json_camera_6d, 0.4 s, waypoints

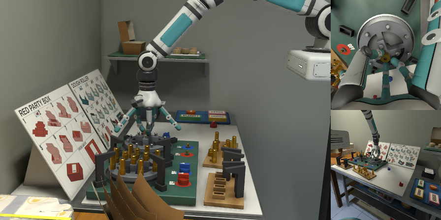R -68 72 1438, -2 97 23, -19 -23 95, 25, tips 0 -20 146, 112 -37 129, 12 17 146, -12 17 147, -111 -36 131. Base. Camera 525, 2 -97 -24
{"arm": {"position": [-0.068, 0.072, 1.438], "rotation": [-0.981, 0.027, -0.193, -0.193, -0.234, 0.953], "gripper": 0.025, "thumb": [0.000, -0.020, 0.146], "index": [0.112, -0.037, 0.129], "middle": [0.012, 0.017, 0.146], "ring": [-0.012, 0.017, 0.147], "little": [-0.111, -0.036, 0.131]}, "base": [0.000, 0.000, 0.000]}

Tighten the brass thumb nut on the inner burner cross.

{"arm": {"position": [-0.067, 0.075, 1.439], "rotation": [-0.981, 0.028, -0.192, -0.193, -0.234, 0.953], "gripper": 0.006, "thumb": [0.000, -0.012, 0.143], "index": [0.112, -0.036, 0.130], "middle": [0.007, 0.010, 0.144], "ring": [-0.007, 0.010, 0.144], "little": [-0.112, -0.036, 0.129]}, "base": [0.000, 0.000, 0.000]}
